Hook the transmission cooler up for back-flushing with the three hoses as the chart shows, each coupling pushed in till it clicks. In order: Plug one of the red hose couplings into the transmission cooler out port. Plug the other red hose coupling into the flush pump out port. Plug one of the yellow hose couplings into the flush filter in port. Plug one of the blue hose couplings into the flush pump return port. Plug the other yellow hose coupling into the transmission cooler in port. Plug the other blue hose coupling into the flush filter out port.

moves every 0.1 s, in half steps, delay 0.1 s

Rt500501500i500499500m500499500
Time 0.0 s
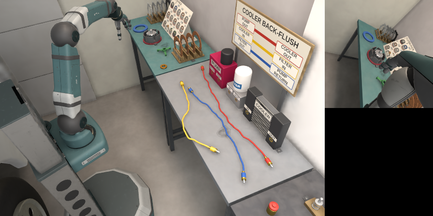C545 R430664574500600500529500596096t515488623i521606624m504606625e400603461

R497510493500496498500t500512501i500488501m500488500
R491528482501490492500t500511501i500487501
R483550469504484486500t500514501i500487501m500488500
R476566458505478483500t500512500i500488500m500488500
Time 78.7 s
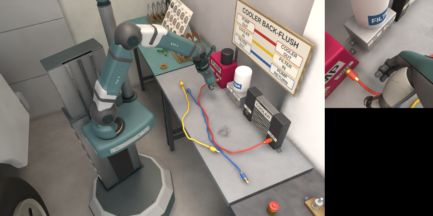C545 R539706508496575566549559436046t515517624i521577625m504577625e458605454

R480492502495466484500
R480494504495466486500
R477496506495466486500
R477500506493466485500
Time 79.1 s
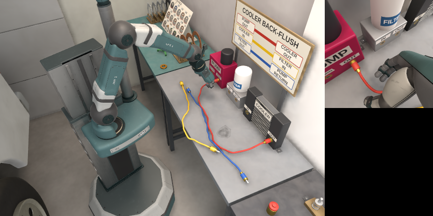C545 R535705508488578562569551449046t515517624i521577625m504577625e454602452

R477498508495466484500
R477498508493466483500
R475500510493468483500
R477502510493468483500
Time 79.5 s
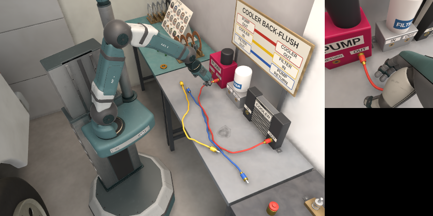C545 R531705509484582555583541463046t515517624i521577625m504577625e451601451

R477502510493468483500
R475502512491468483500
R475502512491468483500
R475502512491468483500
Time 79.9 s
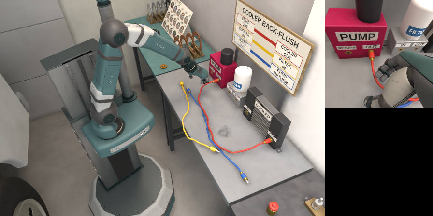C545 R525706511482587546595527485046t515517624i521577625m504577625e447600451

R475502512491468483500
R475502512491468483500
R475502512491468481500
R475502512491468481500
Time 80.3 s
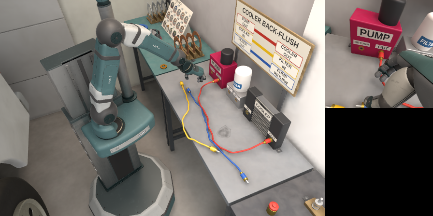C545 R521706513483591537599517503046t515517624i521577625m504577625e445599450

R473502512491468481500
R475502512491470481500
R475502510491470481500
R475502510491470481500
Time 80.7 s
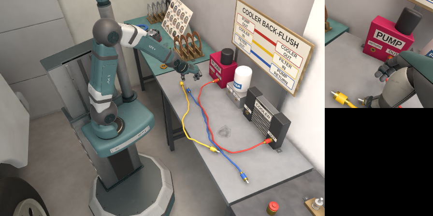C545 R516707515490596527596502527046t515517624i521577625m504577625e442598450

R475502510491472481500
R479502508493478485500
R485502507495484490500
R492500505
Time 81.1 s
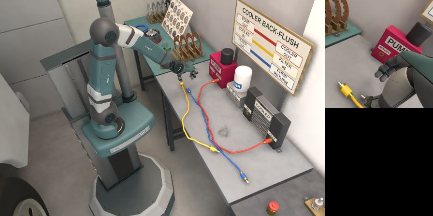C545 R512708516497598521590494542046t515517624i521577625m504577625e440597450

hold
R498498500500500500500
hold
R500500500 B499500499
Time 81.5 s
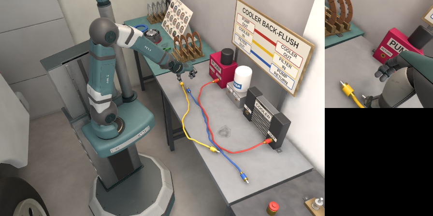C545 R511707516497598521590493543046t515517624i521577625m504577625e440597449

B492500492
B479500480
B464501465
B451502453
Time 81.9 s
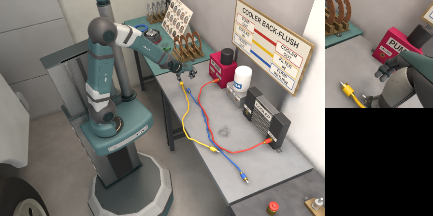C545 R511708517498598521591493540046t515517624i521577625m504577625e438597452

R500500498 B442503444
B438503440
B438503441
B443503445
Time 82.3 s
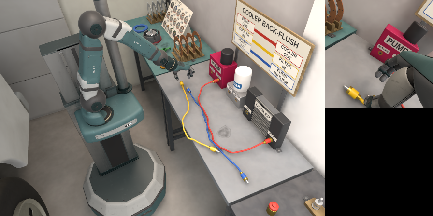C545 R508708520502598521597493523046t515517624i521577625m504577625e423597471

B452502453
B464502466
B479501481
R500500500
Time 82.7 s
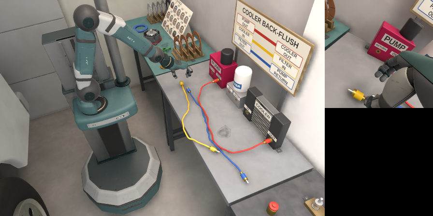C545 R506708523504598520599493513046t515517624i521577625m504577625e418597481

R500500500
hold
hold
hold
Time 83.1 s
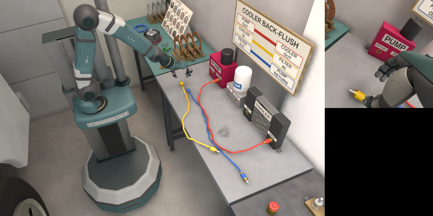C545 R506708523504598520599493513046t515517624i521577625m504577625e417597482

hold
R500532502t500505500i500496500m500495500
R501562504502502500500
R501576506i500496500m500495500
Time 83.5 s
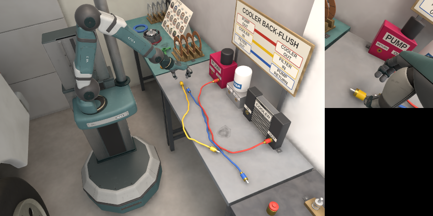C545 R506714523504598521599493513040t515520624i521574625m504574625e422599484

R501566504t500504500i500496500m500495500
R498546500t500503500i500496500m500495500
R500530500t500503500m500495500
R500514500t500504500i500496500m500495500
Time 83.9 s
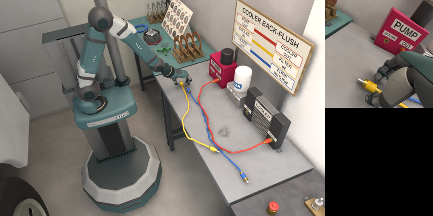C545 R506724524504598522599493512031t515523624i521570625m504568625e430603487

Rt500504500m500495500
R500502500500500500500t500504500i500496500m500495500
Rt500504500i500496500m500495500
Rt500505500m500495500
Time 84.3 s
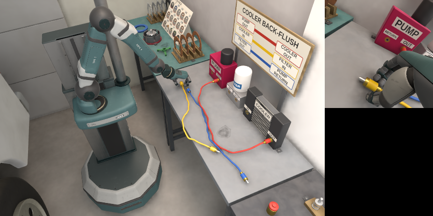C545 R506724524504598522599493512023t516526624i521566625m504562625e430603488

Ri500496500m500495500
Rt499505500i500496500m500495500
Rt499505500m500495500
Rt500502500i500496500m500495500
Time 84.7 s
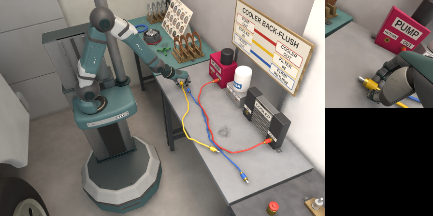C545 R507724524504598522599493512015t515530625i521562625m504558625e430603488

Rt500504499i500499500m500499499
R498500499t501511497i500495498m500497498
R498482499500502502500t501518494i500491497m500496497
R503460497500504502500t501519493i499490496m500494497
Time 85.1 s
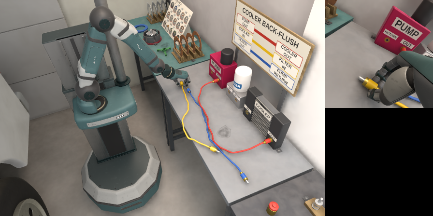C545 R506723524504598522599494512012t516532624i521561625m504557625e429602487

R515446492504510507500t501516495i499490497
R527446485505516513500t501512496i499492497m500495498
R540456478507524519500t501513496
R547466474509528520500t501515495i500490497m500494498
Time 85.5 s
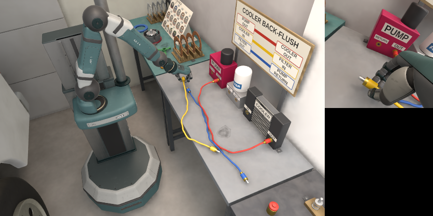C545 R511713521498597525600502501012t515533624i521561625m504557625e425600484

R551474471509532520500t501517495i500489497m500493498
R552478469509532520500t502518494i500489496
R552480467507532521500t501513496i500492498m501495498
R552482467507532521500m501494498
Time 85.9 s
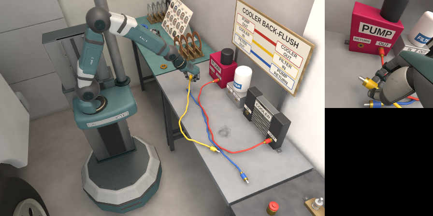C545 R521708516490594533596517479011t515533624i521560625m504557626e430602483

R549486463507534521500
R546492460507534519500t501514496
R543494458507534519500
R540498455507534519500
